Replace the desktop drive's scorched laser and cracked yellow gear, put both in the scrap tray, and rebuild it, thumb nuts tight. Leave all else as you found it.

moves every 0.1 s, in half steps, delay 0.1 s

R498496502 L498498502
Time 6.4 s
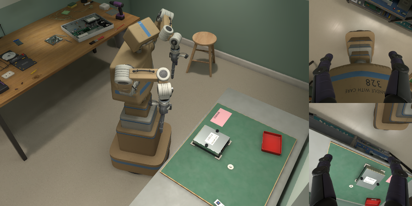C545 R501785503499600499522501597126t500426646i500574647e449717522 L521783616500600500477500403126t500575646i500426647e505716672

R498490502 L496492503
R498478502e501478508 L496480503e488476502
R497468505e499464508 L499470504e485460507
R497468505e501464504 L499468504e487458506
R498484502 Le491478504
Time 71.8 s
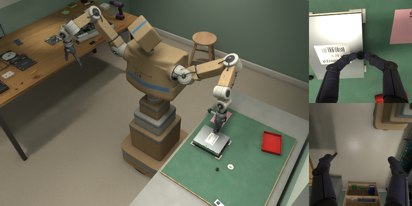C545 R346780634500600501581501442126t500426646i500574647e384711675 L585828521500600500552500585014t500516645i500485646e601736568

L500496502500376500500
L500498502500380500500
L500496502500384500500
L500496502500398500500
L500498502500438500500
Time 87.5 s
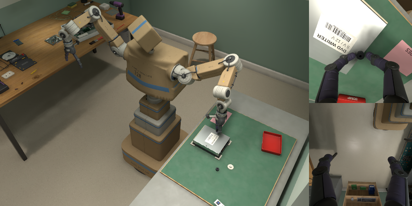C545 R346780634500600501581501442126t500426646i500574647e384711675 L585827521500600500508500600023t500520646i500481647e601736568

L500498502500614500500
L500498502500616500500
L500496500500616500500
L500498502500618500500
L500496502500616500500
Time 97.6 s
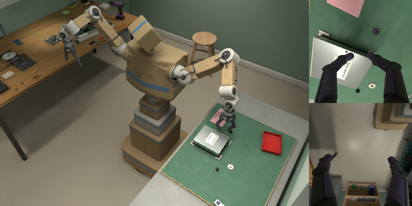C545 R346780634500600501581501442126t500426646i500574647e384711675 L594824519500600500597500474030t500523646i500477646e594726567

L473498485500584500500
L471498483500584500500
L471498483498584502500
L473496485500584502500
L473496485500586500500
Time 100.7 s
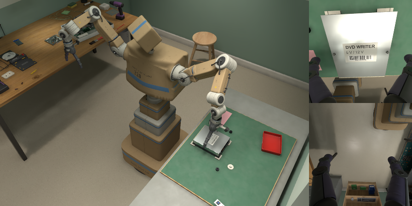C545 R346780635500600501581501442126t500426646i500574647e384711675 L575827507500600500440500420126t500599628i500404632e587726552

L500522502t500497502i500505503
L500508502t500497502i500501500
L500500502i500499500
hold
Lt500500501
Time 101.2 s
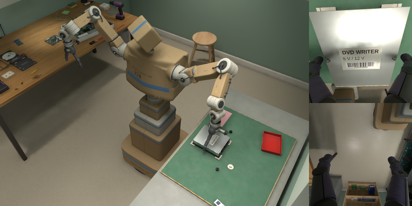C545 R346780634500600501581501442126t500426646i500574647e384711675 L575834507500600500440500420126t500594633i500408634e588729549

hold
Lt500496504i500505504
Lt500487509i500511508
Lt500487509i500510507
Lt500487508i500515509
Lt500499500i500505502
Lt500493502i500517506
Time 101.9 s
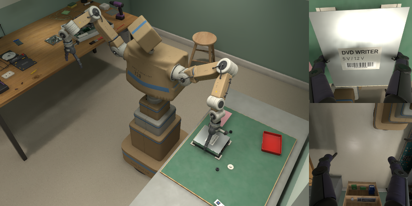C545 R346780634500600501581501442126t500426646i500574647e384711675 L575834507500600500440500420126t500583641i500415641e588729549

Lt500484506i500530509
Lt500478507i500535509
L498496500t500478508
L498488500i500533509
L500474502
L500452502
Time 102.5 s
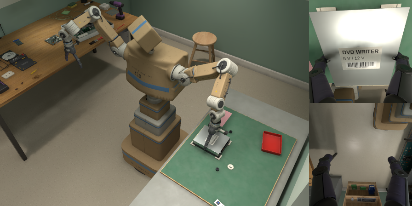C545 R346780634500600501581501442126t500426646i500574647e384711675 L575834507500600500440500420126t500582641i500420642e588729549

L500436502
L498444500
L495464497500498500500
L485484474500492500500
L475494450500484500500
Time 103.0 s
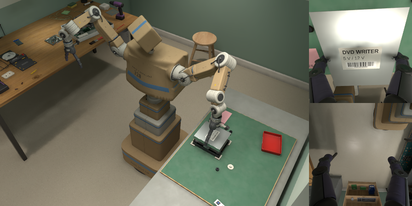C545 R346780635500600501581501442126t500426646i500574647e384711675 L574823507500600500441500419126t500582641i500420642e586723554

L460498426500476500500
L451496409500470500500
L446494402500468500500
L446496400498468500500
L446496400498468500500
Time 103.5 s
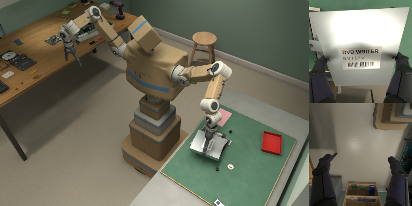C545 R346780634500600501581501442126t500426646i500574647e384711675 L564822487500600501459501409126t500582641i500420642e575727537

L446494400496468501500
L449496407496470501500
L456502423496476501500
L471526448498484500500
L486550476498492500500
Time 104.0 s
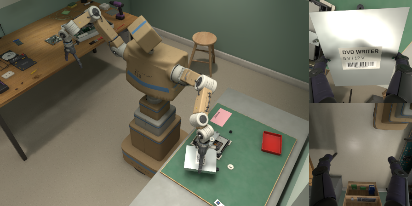C545 R346780634500600501581501442126t500426646i500574647e384711675 L551823463500600501485501401126t500582641i500420642e555736520

L497568492
L502566500i500532509
L502550502
L500526502
hold
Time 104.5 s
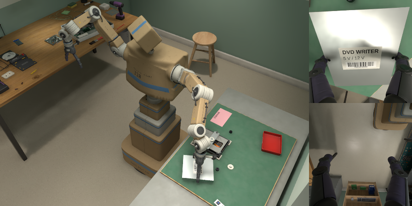C545 R346780634500600501581501442126t500426646i500574647e384711676 L549839459500600501488501401126t500582641i500420642e553746515

Lt500477508
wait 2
L500500502t500489505i500516506
Lt500501500i500500501
Lt500502499i500498499
L500494502t500504497i500497497
L501480504t500507494i500494495
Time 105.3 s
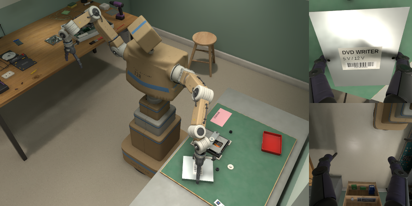C545 R346780634500600501581501442126t500426646i500574647e384711675 L549840459500600500488500401126t500584640i500416641e553747514

L501460504t500507494i500492494
L501440504t500505497i500494496
L501430504
L498438502i500499500
L500452502
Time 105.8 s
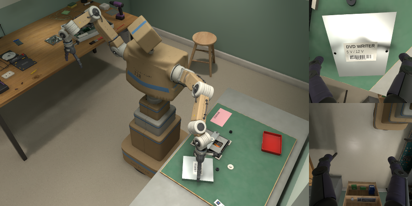C545 R346780634500600501581501442126t500426646i500574647e384711675 L549830459500600500488500401126t500592635i500409635e553741517

L500472502
hold
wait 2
Lt500499501i500501501
Lt500495504i500505504
Lt500489508i500511508
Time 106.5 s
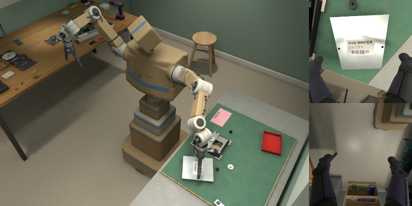C545 R346780634500600501581501442126t500426646i500574647e384711675 L549824459500600500488500401126t500592635i500409636e551738518

Lt500485509i500515509
Lt500487507i500513508
hold
hold
hold
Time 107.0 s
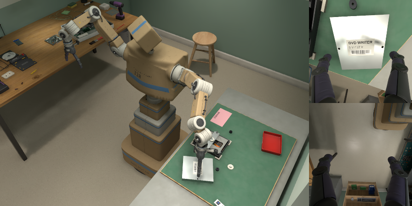C545 R346780634500600501581501442126t500426646i500574647e384711675 L549824459500600500488500401126t500575645i500424646e551738518

hold
L512496522500488500500t500489500i500512500
L524496544500472500500t500488500i500512500
L537496573500456500500t500489500i500510500
L547496593500444500500t500493500i500510499
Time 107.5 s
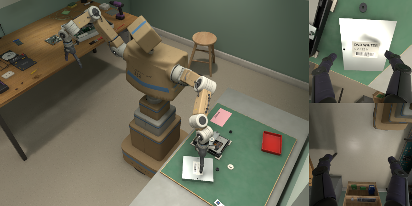C545 R346780634500600501581501442126t500426646i500574647e384711675 L552824465500600500501500400110t500563646i500437647e556736520

L553498604500438500500t500494500i500510500
L556498608502436500500t500495500i500511500
L556498608502434500500t500494500i500511500
L553498606502436500500t500494500i500511498e578508575
L550498601502438500500t500493500i500511494e558496577
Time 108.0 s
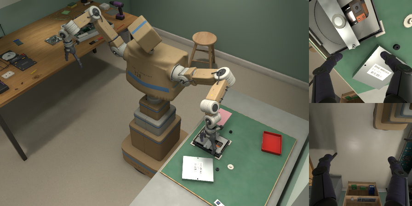C545 R346780634500600501581501442126t500426646i500574647e384711675 L565824490499600498553499415086t500554646i500451647e584736537

L547496593504444499500t500492500i500512488
L535498569504458499500t500492498i500512486
L521504541504476499500t500492494i500504493
L511526518502490500500t500492491i500503494
L505548507t500491489
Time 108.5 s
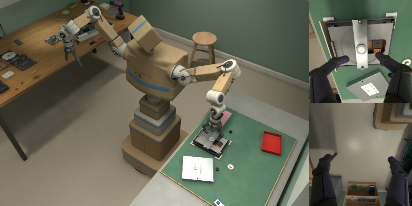C545 R346780635500600501581501442126t500426646i500574647e384711675 L574825507500600500580500440057t500541643i500467633e595735553

L503552504t500490492i500502499
L500540502t500492500i500508497
L500522502t500502500i500501500
L500508502t500501496i500499500
L500500502t500500494
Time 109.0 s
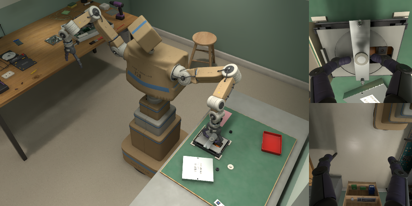C545 R346780634500600501581501442126t500426646i500574647e384711675 L574836507500600500580500440044t500532635i500472630e597741550

Lt500498500i500505499
Lt500501501i500499500
Lt500500499
Lt500497497i500504500
Lt500496498i500505500
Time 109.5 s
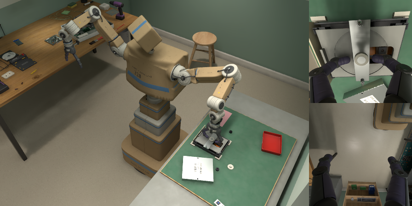C545 R346780634500600501581501442126t500426646i500574647e384711675 L574836507500600500580500440045t500532631i500471630e597741550

hold
Lt500494500i500505500
Li500505500
hold
Lt500501500i500501500
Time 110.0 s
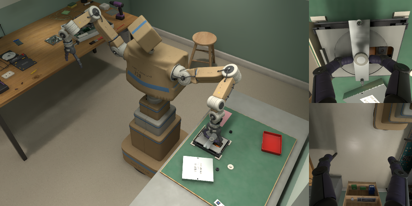C545 R346780634500600501581501442126t500426646i500574647e384711675 L574835507500600500580500440031t500525630i500478631e597741550

Lt500500499i500503499
Lt500498499i500505498
Lt500498499
L500496502t500496499i500506498
L500494502
L498492502
L498492502t500495498i500507498
Lt500494498i500508497
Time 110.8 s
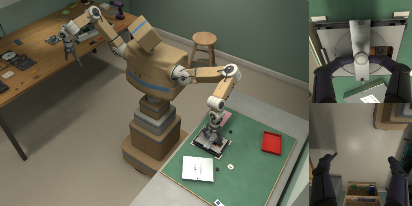C545 R346780634500600501581501442126t500426646i500574647e384711675 L574835507500600500580500440030t500525630i500479630e597740551

hold
Lt500493497i500509496
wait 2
L500496502
hold
L500492502
L500490502
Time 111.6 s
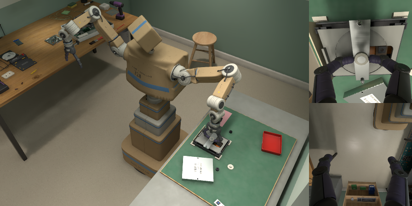C545 R346780634500600501581501442126t500426646i500574647e384711675 L574835507500600500580500440029t500525631i500479631e597740551

L500488502
L500486502
L500486502
L500486502
L501486504
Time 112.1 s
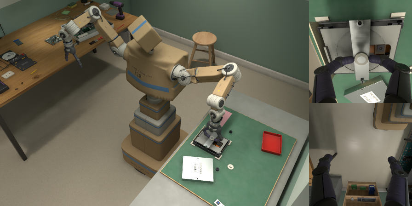C545 R346780634500600501581501442126t500426646i500574647e384711675 L574832507500600500580500440029t500525631i500479631e597739551

L501486504
L500488502
L500488502
hold
hold
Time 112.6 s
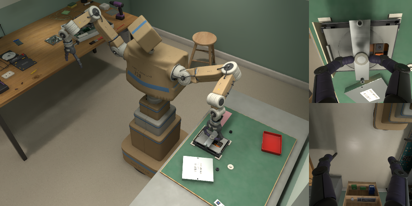C545 R346780634500600501581501442126t500426646i500574647e384711675 L574830507500600500580500440029t500525631i500479631e596738552

hold
L502484502t500494497
L509472503i500508497
L531474505
L558488506i500507497
L589496509t500495498
